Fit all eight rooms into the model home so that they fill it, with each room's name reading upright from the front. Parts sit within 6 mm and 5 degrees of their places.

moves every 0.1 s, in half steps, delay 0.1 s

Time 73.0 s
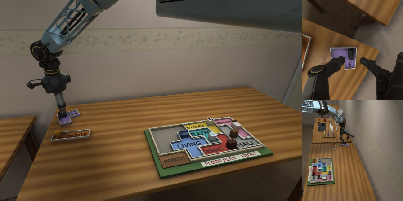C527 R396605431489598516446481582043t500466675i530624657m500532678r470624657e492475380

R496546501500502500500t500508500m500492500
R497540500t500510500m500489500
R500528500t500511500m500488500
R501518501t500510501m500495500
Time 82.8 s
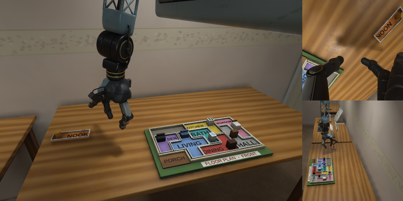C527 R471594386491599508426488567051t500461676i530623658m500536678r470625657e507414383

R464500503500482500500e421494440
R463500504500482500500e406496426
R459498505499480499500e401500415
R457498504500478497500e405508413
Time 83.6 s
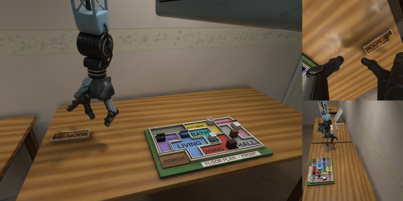C527 R455594388491599504411490543051t500461676i530623659m500536678r470625657e476414356

R406500507500454497500
R388500507500448497500
R383500509499448496500
R382502510500452497500e453558448
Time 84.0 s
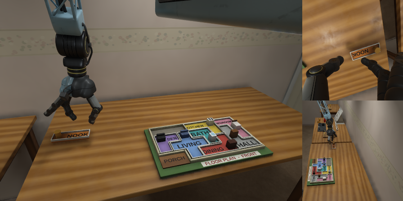C527 R436594389492600501401492514051t500461676i530623659m500536678r470625657e464421343

R383506509500458497500e461562457
R396516508501466499500e469566469
R416524506501476499500e480564483
R447530505501486501500e487554495
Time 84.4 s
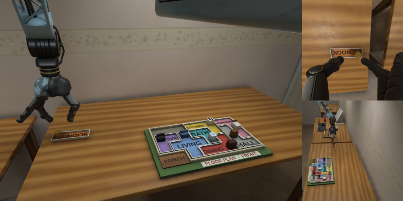C527 R414596391495600499401495486051t500461676i530623659m500536678r470625657e456433334

R470528503
R490522501500498503500
R499516501
R501508501
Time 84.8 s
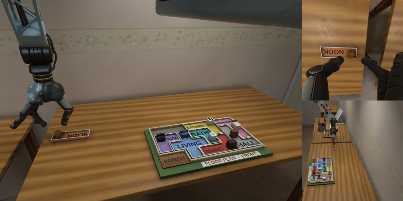C527 R408602392495600499402495481051t500461676i530623659m500536678r470625657e454443333

hold
hold
hold
hold
R501518501500502500500t500504500i500502498m500498501
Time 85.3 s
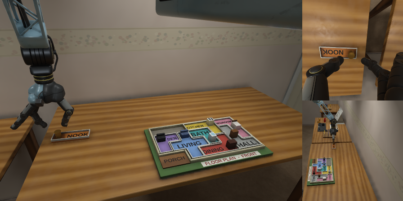C527 R409602392495600499402495482051t500461676i530623659m500536678r470625657e454443334

R503534503t500507500m500494501
R506546503500502500500t500510499m500491500
R503538503t500512500m500489500
R503528500t500512500m500488500
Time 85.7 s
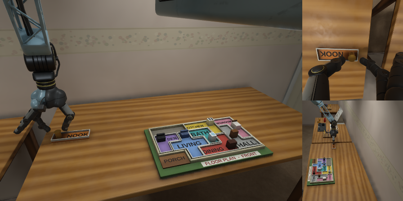C527 R409609392495600499402495483038t500468676i530622659m500530678r470625657e454448335

R500518500t500503499i500502498m500495498r500499501
R499508501t500501500i500503497m500499500r500499500
R500504500t500503499m500496499
Rt500508498i500501499m500489497r500496504
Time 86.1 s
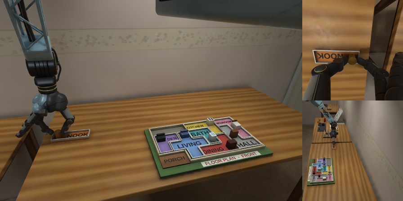C527 R409612392495600499402495483026t500474676i530621660m500523678r470623658e455452336

Rt500512496i500496503m500483494r500495505
Rt500512496i500493506m500482494r500492506
Ri500492506r500492506
Ri500494504r500491507
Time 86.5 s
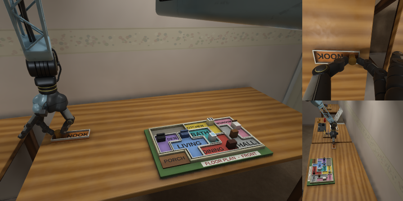C527 R409613392495600499402494483021t500476675i530615666m500521677r470616664e455452336

R500498500
R500490500i500494504r500498501
R500480500i500493504
R500464500e496470487
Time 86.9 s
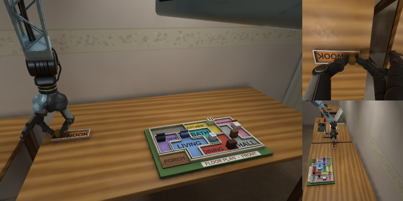C527 R409612392495600499402494483021t500476675i530608670m500521678r470608670e455452336

R500456500r500496502
R500466500i500496502r500494503
Ri500495502r500494503
Rr500494503
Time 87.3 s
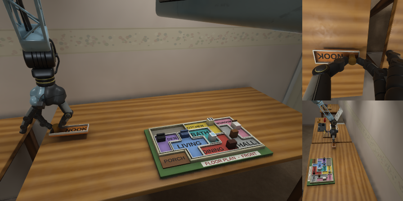C527 R409605392494600499402494483021t500476675i530602673m500521678r470604672e454445334

Ri500496502r500494503
Ri500496502r500494503
R504486499
R508462500
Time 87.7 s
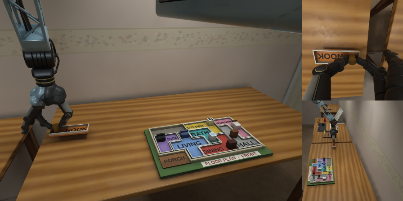C527 R409605392495600499402494483021t500476675i530596676m500521678r470597675e454446334

R530440503r500498501
R568432503501500499500
R607448505e534408529
R629470505499498499500e546420547
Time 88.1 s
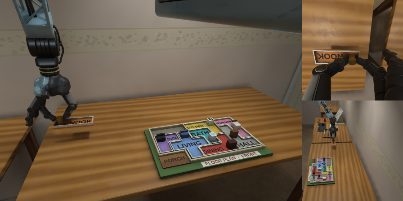C527 R418594393495600500402495483021t500476675i530595676m500521678r470595676e457434335

R640490505499498499500e554438562
R643498505499498499500e562446571
R643500505499498499500e570454577
R643498505499496499500
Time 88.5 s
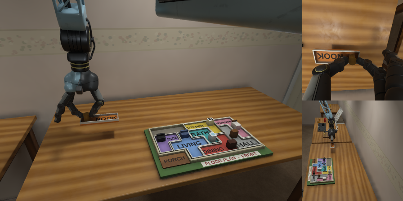C527 R445592393494600499402494481021t500476675i530595676m500521678r470595676e467419347

R641500504
R637500505500498497500
R634500505500498497500e591478577
R629500505499498499500e596482572
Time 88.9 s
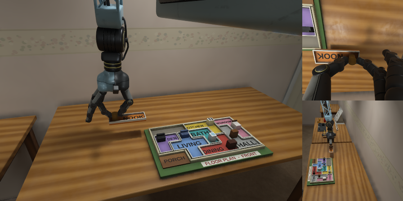C527 R473592394495600499402495479021t500476675i530595676m500521678r470595676e486411365

R624500503499498499500
R623504504499498499500
R619508503
R605522502
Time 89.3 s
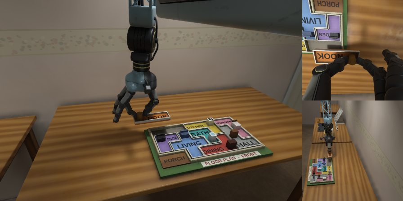C527 R497592395496600499403495477021t500476675i530595676m500521678r470595676e507408380

R583536503
R552542501
R523538501
R503528500
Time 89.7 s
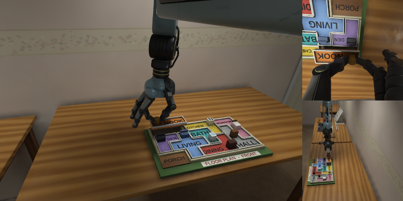C527 R512599395495600498403495477021t500476675i530595676m500520678r470595676e525414391

R499520499
R500510500
hold
hold
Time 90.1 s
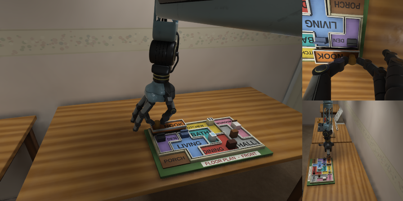C527 R512602395496600498403495477021t500476675i530595676m500520678r470595676e525418393

R500498500500498500500
hold
hold
hold
R503504500
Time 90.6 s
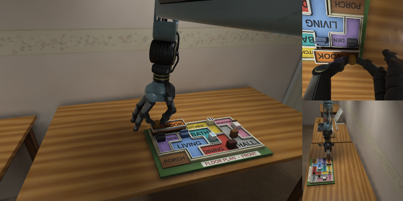C527 R512602395496600498403495476021t500476675i530595676m500520678r470595676e526418393

R504508499
R504510499
R501510499
R500512500
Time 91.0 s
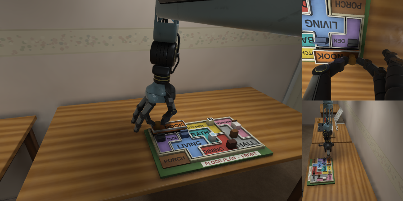C527 R513603395496600498403495476021t500476675i530595676m500520678r470595676e526419394

R500514500
R501516501
R501516499
R501514499
